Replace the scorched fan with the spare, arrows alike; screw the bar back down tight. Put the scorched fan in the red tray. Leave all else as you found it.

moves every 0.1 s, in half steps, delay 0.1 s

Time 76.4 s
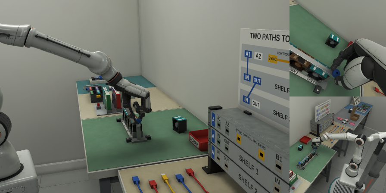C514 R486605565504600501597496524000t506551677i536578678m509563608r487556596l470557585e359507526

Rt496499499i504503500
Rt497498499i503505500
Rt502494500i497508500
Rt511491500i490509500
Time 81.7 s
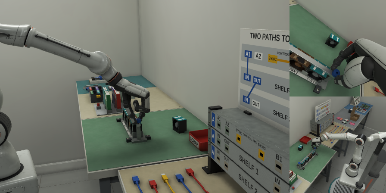C514 R486605565504600501597496524000t506551677i536578678m509563598r486559588l470558579e359507526

Rt496499500i505504500
Rt499497500i501505500
Rt507493500i494508500
Rt514491500i487509500
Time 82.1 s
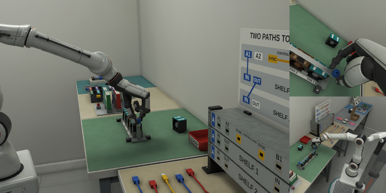C514 R486605565504600501597496524003t503549677i539584678m509563598r486559588l469557580e360507526

Rt516493500i485507500
Rt511498500i489501500
Rt506506499i496494499
Rt503512498i500487498
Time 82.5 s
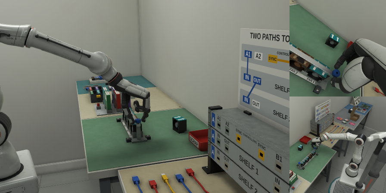C514 R486605565504600501597496524013t520542677i523591678m509563598r486559588l469557580e360507526

Rt502514497i501487497
Rt498512497i501488497
Rt497512497i503488497
Rt496513497i504488497
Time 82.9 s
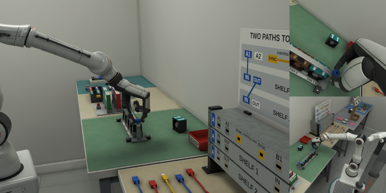C514 R486605565504600501597496524008t520545677i522587678m510563598r486559588l469557580e360507526

Rt496514497i505488496
Rt496515497i505487496
Rt497516497i505487496
Rt499517498i504486497
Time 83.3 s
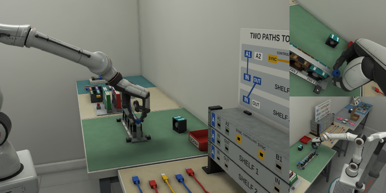C514 R486605565504600501597496524005t512547677i530584677m510563598r486559588l469557580e360507526

Rt500517498i502487497
Ri500488497
Rt497502499i504501500
Rt496499499i505504500
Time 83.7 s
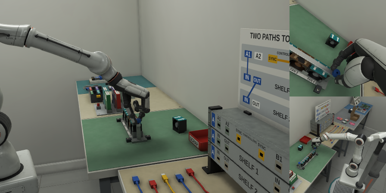C514 R486605565504600501597496524000t505552677i536578677m510563598r486559588l469558580e359507526

Rt497498500i503505501
Rt503495500i497507500
Rt511492500i489509500
Rt516492500i485508500
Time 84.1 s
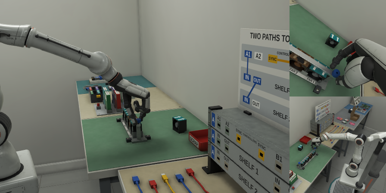C514 R486605565504600501597496524005t505548677i537585678m510563598r486559588l469557580e360507526

Rt514495500i488504500
Rt508502499i493497499
Rt503510498i498490498
Rt502514498i501486498
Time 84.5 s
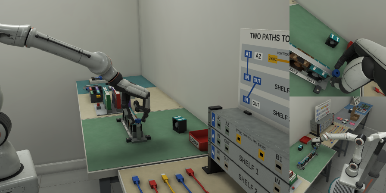C514 R486605565504600501597496524012t521543676i522589677m510563598r486559588l469557580e360507526

Rt499513498i502488498
Rt498512497i503488497
Rt497513497i504488497
Rt497513497i505488496
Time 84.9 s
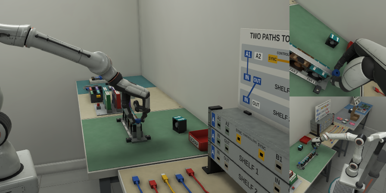C514 R486605565504600501597496524008t519545677i524586678m510563598r486559588l469558580e360507526

Rt496515497i505487496
Rt497516497i505487496
Rt498517497i504487496
Rt499517498i502486497
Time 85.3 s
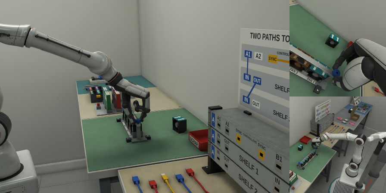C514 R486605565504600501597496524004t511548677i532583677m510563598r486559588l469557580e360507526

Rt501516498i500487497
Rt497503500i503499501
Rt496500499i505503500
Rt496499499i504504500
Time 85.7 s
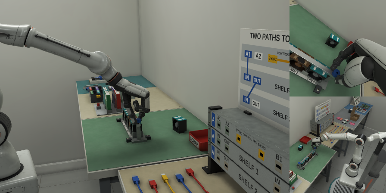C514 R486605565504600501597496524000t505551677i537579678m510563598r486559588l469557580e360507526

Rt500497500i500506500
Rt508493500i492508500
Rt515491500i486509500
Rt516493500i486506500
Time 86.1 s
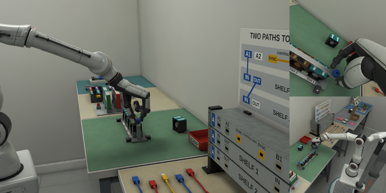C514 R486605565504600501597496524008t508546677i534588678m510563598r486559588l469557580e360507526

Rt510499499i491500499
Rt505507499i497492499
Rt502513498i500487498
Rt499513498i501487498
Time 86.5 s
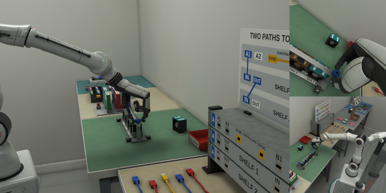C514 R486605565504600501597496524010t521544676i523587677m510563598r486559588l469558580e360507526

Ri502488497
Rt498513497i503488497
Rt497513497i505488496
Rt496514497i505488496
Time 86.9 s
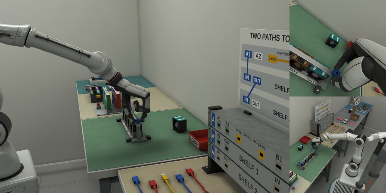C514 R486605565504600501597496524008t519545677i524586678m510563598r486559588l469557580e360507526

Rt496516497i505487496
Rt497517497i504487496
Rt498517498i503486497
Rt500517498i501487497
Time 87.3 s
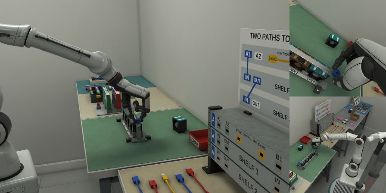C514 R486605565504600501597496524003t510548677i533582677m510563598r486559588l469557580e360507526

Rt496505499i503498500
Rt496502499i504501500
Rt495500499i505503500
Rt498498500i502504500
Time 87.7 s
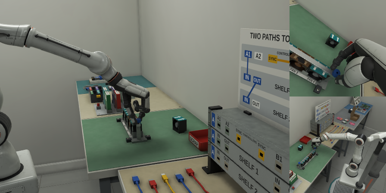C514 R486605565504600501597496524000t503551677i538580678m510563598r486559588l469557580e360507526

Rt505494500i496507500
Rt513491500i488509500
Rt517492500i485507500
Rt513496500i488502500
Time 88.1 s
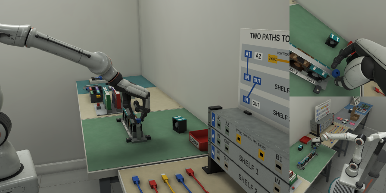C514 R486605565504600501597496524011t511544677i531590678m510563598r486559588l469557580e360507526

Rt507504499i495495499
Rt503511498i500489498
Rt501514497i501487497
Rt498513497i501488497
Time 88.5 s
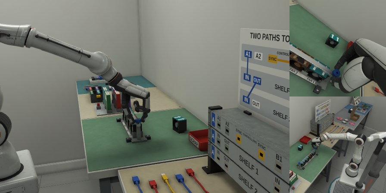C514 R486605565504600501597496524009t521545676i523587677m510563598r486559588l469558580e360507526

Ri502488497
Rt497513497i504488497
Rt496514497i505488496
Rt496515497i506487496
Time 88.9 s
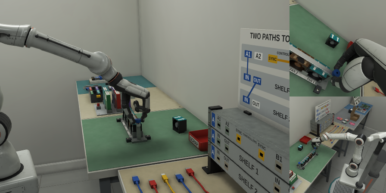C514 R486605565504600501597496524008t517545677i526586678m510563598r486559588l469557580e360507526

Rt496516497i505487496
Rt498517498i504486497
Rt499517498i502487497
Ri500487497
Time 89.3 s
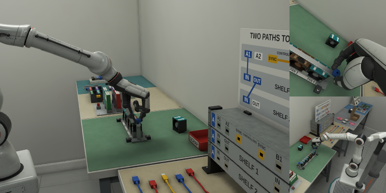C514 R486605565504600501597496524000t508550677i535580678m510563598r486559588l469557580e359507526

Rt496503499i503500500
Rt496500499i505503500
Rt497499500i504505500
Rt502495500i499507500
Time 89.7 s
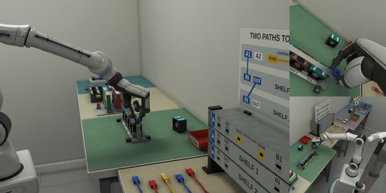C514 R486605565504600501597496524000t502551676i540582677m510563598r486559588l469557580e360507526

Rt510492500i491508500
Rt515491500i485508500
Rt515494500i486505500
Rt509501500i492498500
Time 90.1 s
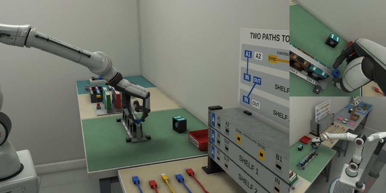C514 R486605565504600501597496524015t518541677i525591678m510563598r486559588l469558580e360507526

Rt504509499i498491499
Rt502514497i501486497
Rt498513497i501487497
Ri502488497
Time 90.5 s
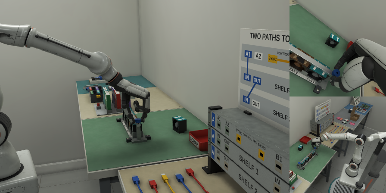C514 R486605565504600501597496524009t521545677i523587678m510563598r486559588l469557580e360507526

Rt497513497i503488497
Rt497514497i505488497
Rt496515497i505488496
Rt496516497i505487496
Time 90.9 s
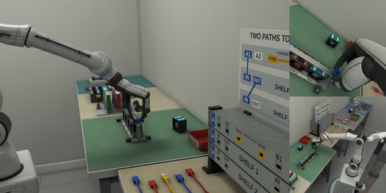C514 R486605565504600501597496524007t515546677i528585678m510563598r486559588l469558580e360507526

Rt497517497i504486496
Rt498517498i503486497
Rt501517498i501487497
Rt497504499i503499500
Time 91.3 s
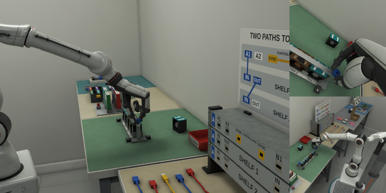C514 R486605565504600501597496524000t506551677i536579678m510563598r486559588l469557580e359507526

Rt496501499i504502500
Rt496499499i505503500
Rt499497500i501505500
Rt507493500i494508500
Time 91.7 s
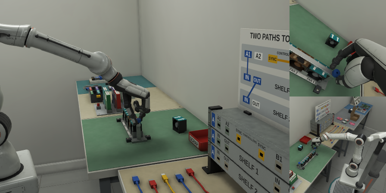C514 R486605565504600501597496524002t502550676i540583678m510563598r486559588l469558580e360507526

Rt514491500i487509500
Rt516493500i485507500
Rt511498500i489501500
Rt506506499i496494499
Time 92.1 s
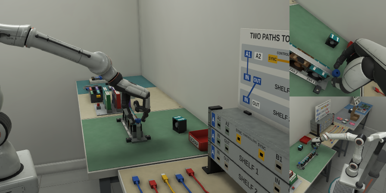C514 R486605565504600501597496524014t519542677i523592678m510563598r486559588l469557580e360507526

Rt503512498i500487498
Rt502514497i501486497
Rt498512497
Rt497512497i503488497
